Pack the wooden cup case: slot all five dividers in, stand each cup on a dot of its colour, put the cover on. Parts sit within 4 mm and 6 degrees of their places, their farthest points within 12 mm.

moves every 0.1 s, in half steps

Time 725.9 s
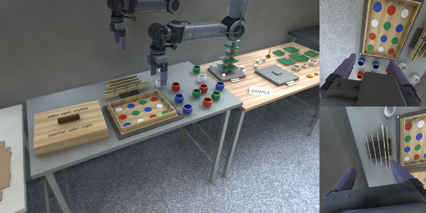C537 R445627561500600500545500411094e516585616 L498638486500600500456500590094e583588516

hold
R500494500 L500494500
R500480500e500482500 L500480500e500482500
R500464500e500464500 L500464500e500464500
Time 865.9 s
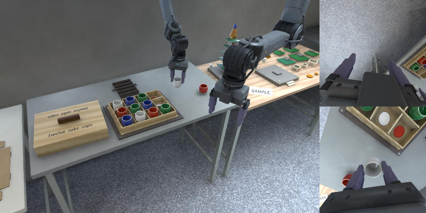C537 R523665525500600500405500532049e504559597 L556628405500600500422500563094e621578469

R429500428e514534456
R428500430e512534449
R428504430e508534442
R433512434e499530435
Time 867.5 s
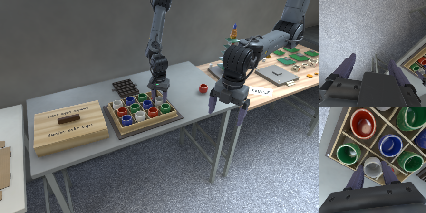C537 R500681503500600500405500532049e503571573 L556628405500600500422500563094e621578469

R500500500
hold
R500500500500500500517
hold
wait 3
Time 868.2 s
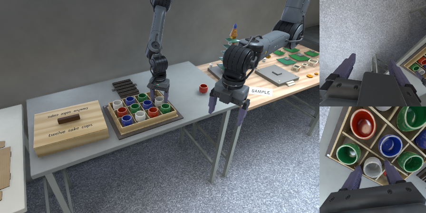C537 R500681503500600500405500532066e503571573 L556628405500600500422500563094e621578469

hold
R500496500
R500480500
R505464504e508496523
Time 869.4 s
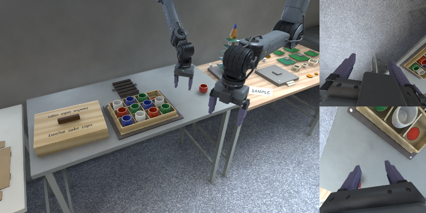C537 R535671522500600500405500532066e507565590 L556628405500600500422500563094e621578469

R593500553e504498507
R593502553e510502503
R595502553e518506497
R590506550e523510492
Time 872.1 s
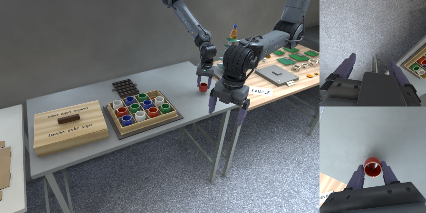C537 R564680538500600500405500532048e515568587 L556628405500600500422500563094e621578469

R492424498e468482524
R467428491e461478527
R433454481
R404480471
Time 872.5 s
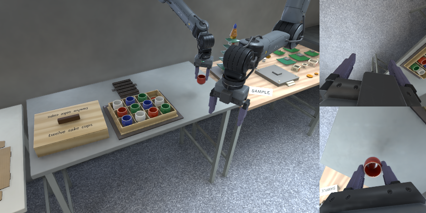C537 R557666536500600500405500532048e507563593 L556628405500600500422500563094e621578469

R396492469
R398498472
R398500472e492486514
R396500471e495492509
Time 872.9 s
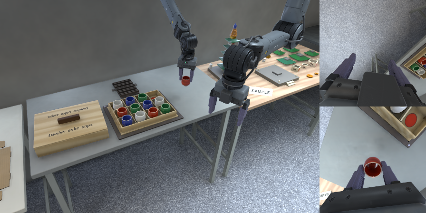C537 R534665530500600500405500532048e502559597 L556628405500600500422500563094e621578469

R398500472e496498499
R396500471e493504490
R398500470e490508483
R398502472e488512476
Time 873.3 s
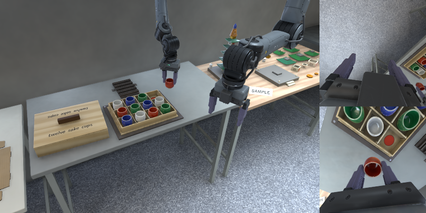C537 R511665524500600500405500532048e500559596 L556628405500600500422500563094e621578469

R398506470e484514469
R415516476e482514466
R447530483e488514468
R473530492
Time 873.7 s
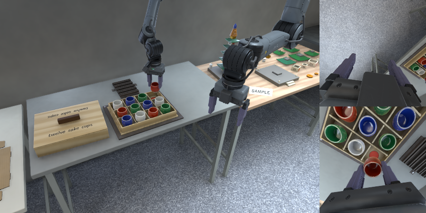C537 R493669519500600500405500532048e497562589 L556628405500600500422500563094e621578469

R490516497
hold
hold
hold
hold
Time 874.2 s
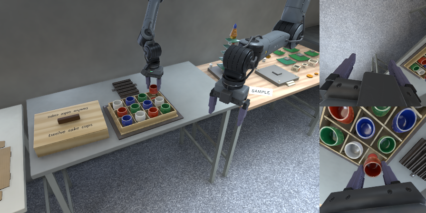C537 R492671518500600500405500532048e496563587 L556628405500600500422500563094e621578469

R502526501
R502552501
R502546501
R500526500
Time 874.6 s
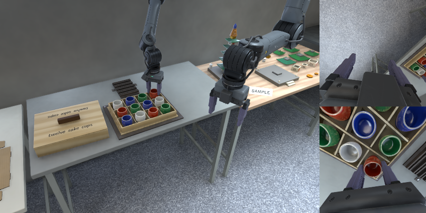C537 R492679518500600500405500532048e497565584 L556628405500600500422500563094e621578469

hold
R500502500
hold
hold
R500500500500500500518
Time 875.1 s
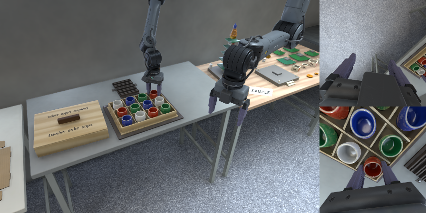C537 R492680519500600500405500532048e497565583 L556628405500600500422500563094e621578469

hold
hold
hold
hold
hold
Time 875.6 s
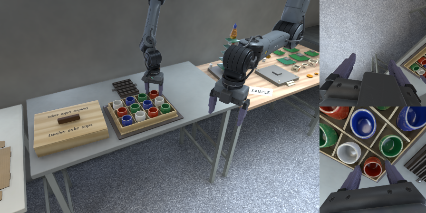C537 R492680519500600500405500532066e497565583 L556628405500600500422500563094e621578469

R500496500
R500480500
R498460499
R493436502500504500500e502484532
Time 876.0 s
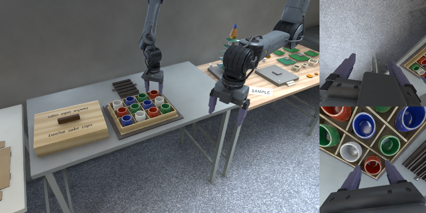C537 R492676518500600500405500532066e496564585 L556628405500600500422500563094e621578469

R482422505499510502500
R451432513499520504500
R416450518497528503500
R398466522497532503500e486486513
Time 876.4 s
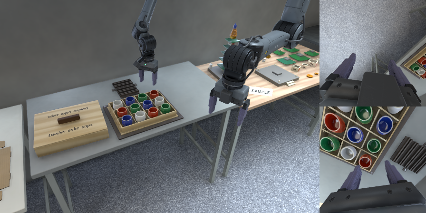C537 R482661521498600499410498545066e495559592 L556628405500600500422500563094e621578469

R395476525497532503500e486490506
R398478523497532503500e483490501
R396476523497532503500e480490497
R396476523497532503500e477492494
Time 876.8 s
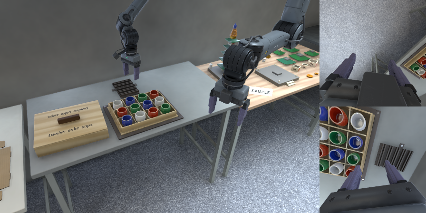C537 R459656526495600497424498565066e491557593 L556628405500600500422500563094e621578469

R397478525497532503500e475492491
R396478523498532506500e475492487
R396478523498532506500e474494482
R396476523497532503500e470494479
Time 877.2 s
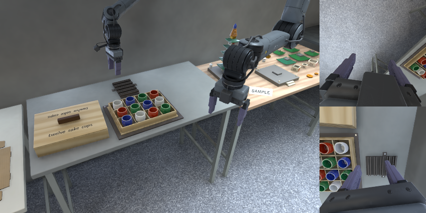C537 R436651532491600497443497582066e485555590 L556628405500600500422500563094e621578469

R395476525497532503500e467492476
R395476525496532505500e464492471
R395478525498532506500e463490469
R397478525498532506500e459488462
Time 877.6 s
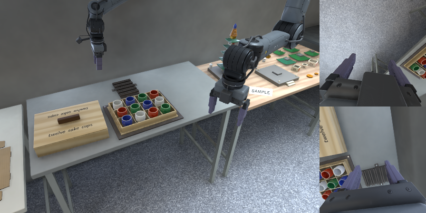C537 R413646538488599497465498593066e477553584 L556628405500600500422500563094e621578469

R396476523496532505500e456484457
R398476523497532503500e453480452
R400478522497530503500
R417482521499524504500
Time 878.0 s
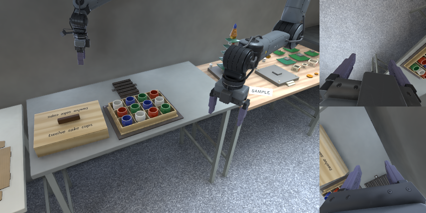C537 R390641543485599498488500599066e467549573 L556628405500600500422500563094e621578469

R439486516499516504500
R469494508
hold
R502502501502500501500
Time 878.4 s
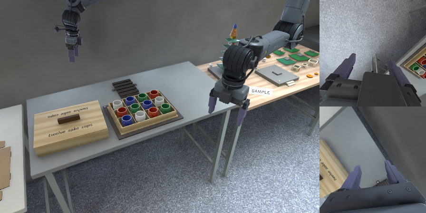C537 R382639545483599499495501600066e462545568 L556628405500600500422500563094e621578469

hold
R500500500 B500500501
B502503509
B505508525
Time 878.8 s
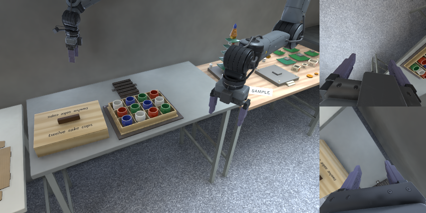C537 R382639543483599499494500600066e462545567 L557628405500600500421500562094e621578469

B509514542
B512519555
B513522563
B514522565
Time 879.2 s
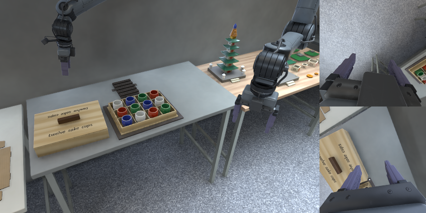C537 R384639503483599496479500598066e459545539 L579628394500600500413500549094e632578467

B513521562
B511518554
B509514541
B506509525
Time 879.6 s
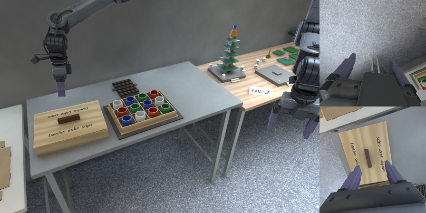C537 R393639461484599494463500593066e461545509 L603628386500600500406500534094e643578468

B502503509
hold
hold
hold
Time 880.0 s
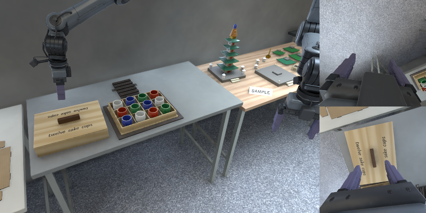C537 R393639458484598494462500592066e461545507 L605628386500600500405500532094e644578468

hold
hold
hold
R500506500 L500506500
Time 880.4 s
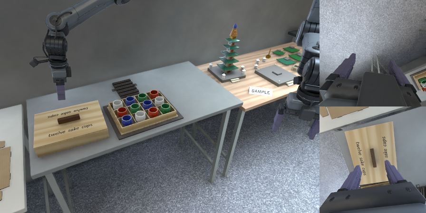C537 R394639458484598493462500592066e461545507 L605628386500600500405500532094e644578468

R500518500e500518500 L500518500e500518500
R500532500e499536502 L500534500e500536500
R502546501e500544500 L502546501e500544500
R500550500e502542494 L500550500e500542500
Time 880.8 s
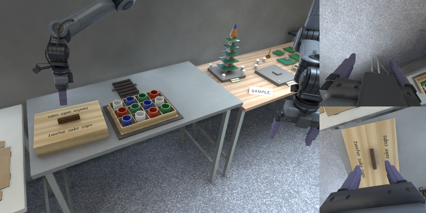C537 R394648458484599494461500592066e461552507 L605636386500600500405500532094e644584468

R500548500e502540494 L500548500e499540502
R498540499e501540498 L500540500e500540500
R498538499e500540500 L500538500e500540500
R500538500e500540500 L500538500e500540500
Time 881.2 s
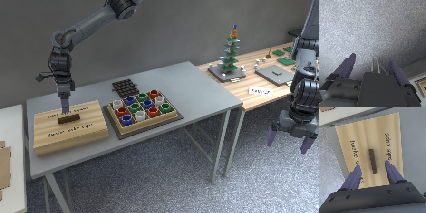C537 R394657458484599494461500592066e461561506 L605646386500600500405500532094e644593468

R500538500e499538502 L500538500e500540500
R500536500e499540502 L500536500e500540500
R500528500e498538506 L500528500e501540498
R500514500e498524506 L500514500e501526498
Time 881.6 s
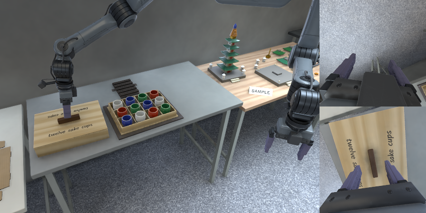C537 R394664458484599494462500592066e461569507 L605653386500600500405500532094e644602468

hold
hold
hold
hold
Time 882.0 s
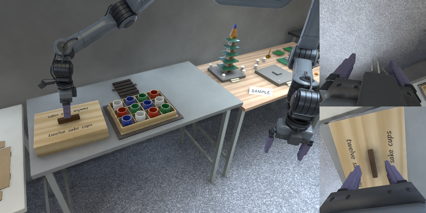C537 R394664458484599494462500592066e461570507 L605652386500600500405500532094e644603468

R500524500500500500478
R499546498
R501552496
R499546498
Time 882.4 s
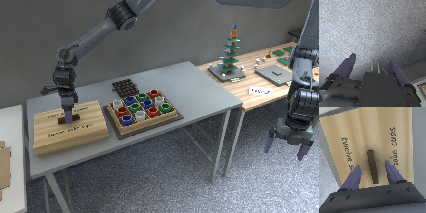C537 R394673458484599493461500592065e462570500 L605653386500600500405500532094e644603468

R498528499
hold
hold
hold
hold
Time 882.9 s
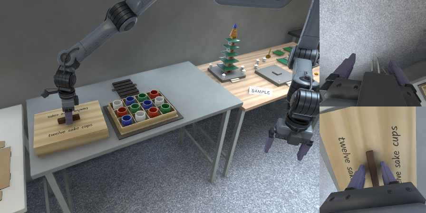C537 R393675458484598494461500592044e462569496 L605653386500600500405500532094e644603468

hold
R499500502500500500460
R500500500500500500460
R500500500500500500460
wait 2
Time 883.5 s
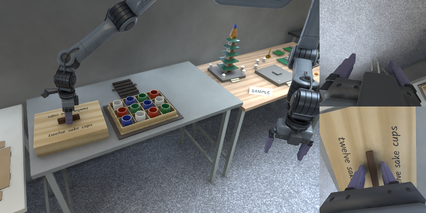C537 R393675458484598494461500592044e462570496 L605653386500600500405500532094e644603468

hold
hold
R500500500500500500467
hold
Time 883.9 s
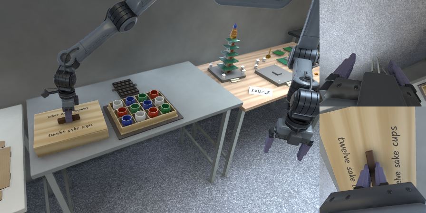C537 R393675458484598494461500592017e462569496 L605653386500600500405500532094e644603468

hold
R500490500
R500472500
R498446499
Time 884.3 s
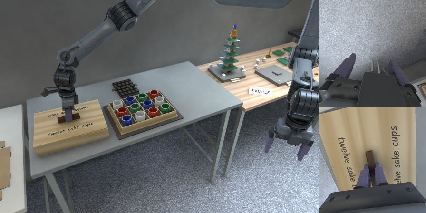C537 R394673458484599494462500592017e462570500 L605653386500600500405500532094e644603468

R498420499
R515416506
R543430518e506508583
R570454532500498500500e520518591
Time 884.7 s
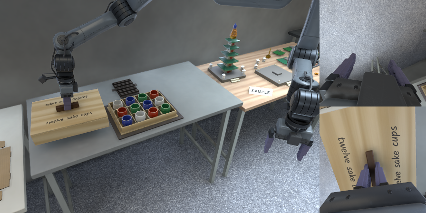C537 R398656459484598494462500592017e461570515 L605653386500600500405500532094e644603468

R587480539e529520589
R595494541501498498500e535520584
R599500540499496498500e540518580
R599502540e544514574
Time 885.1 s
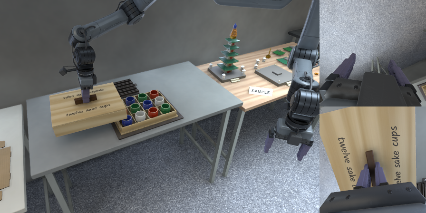C537 R418654468484598493460500591017e469574534 L605653386500600500405500532094e644603468

R596502541500498500500e545512569
R596500541e546510565
R596500541501498498500e536492566
R595500539501498498500e525478565
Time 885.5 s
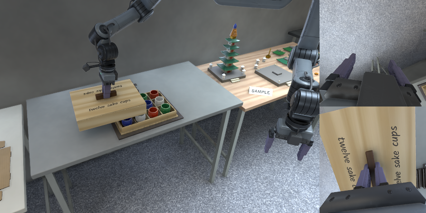C537 R440654477484598493459500591017e479575550 L605653386500600500405500532094e644603468

R595500539500496500500
R597502539
R597502539501498498500
R595506541501498498500e568500552
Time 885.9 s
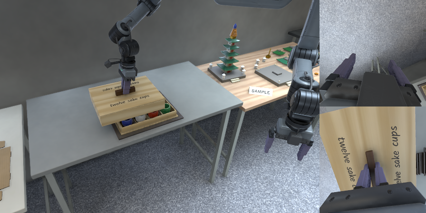C537 R461654485484598493457500590017e488572563 L605653386500600500405500532094e644603468

R591518540500498500500e581500554
R572534531500498500500e561494542
R536544514e530496519
R507538504
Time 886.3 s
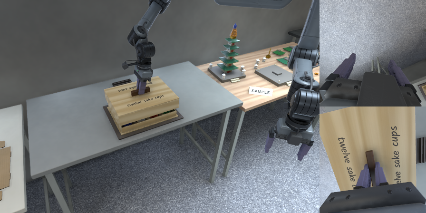C537 R476661491484598493456499590017e500572571 L605653386500600500405500532094e644603468

R500518500
R500504500
hold
hold
hold
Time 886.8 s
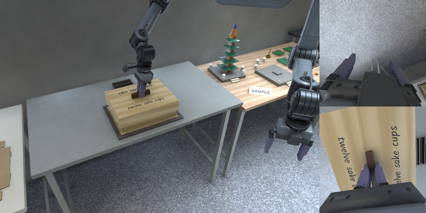C537 R476663491484598493455500590017e500572571 L605653386500600500405500532094e644603468

R498502499
R499508498
R501514498
R500520500
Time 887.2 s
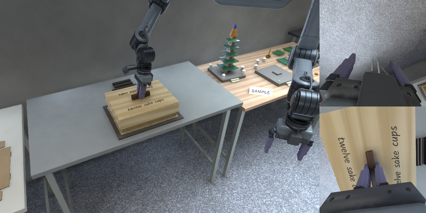C537 R476666491484598492456500590017e500572570 L605653386500600500405500532094e644603468

R499526502
R499530502
R500530500
R500524500
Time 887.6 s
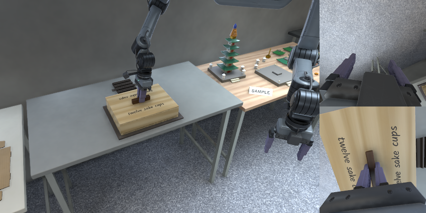C537 R476672491484598493455500590017e499573569 L605653386500600500405500532094e644603468

R500512500
hold
hold
R500502500500500500533
hold
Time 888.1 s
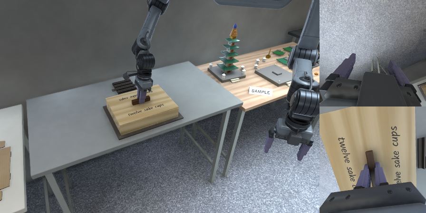C537 R476673491484598492455500590017e499573569 L605653386500600500405500532094e644603468

hold
hold
R500500500
hold
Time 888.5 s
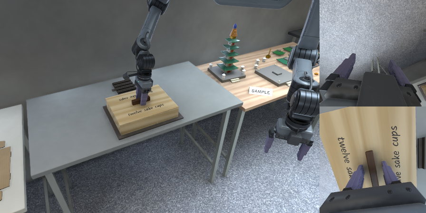C537 R476673491484598492455500590050e499573569 L605653386500600500405500532094e644603468

R500490500
R500474500e509498507
R502452501e513494512
R508430502e513490514
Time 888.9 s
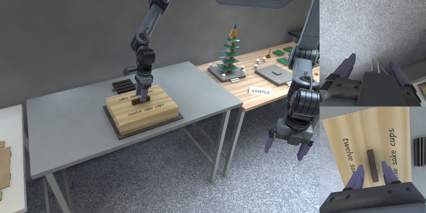C537 R476665491484598492455500590050e500572570 L605653386500600500405500532094e644603468

R507426504e507492510
R505436504e503496505
R503458503e498500499
R501482502
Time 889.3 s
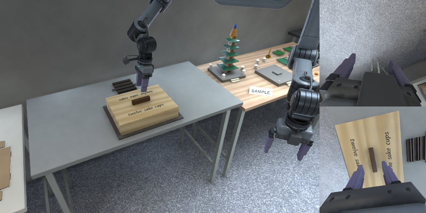C537 R477653492484598492455500590050e501571572 L605653386500600500405500532094e644603468

R500498500
hold
hold
hold
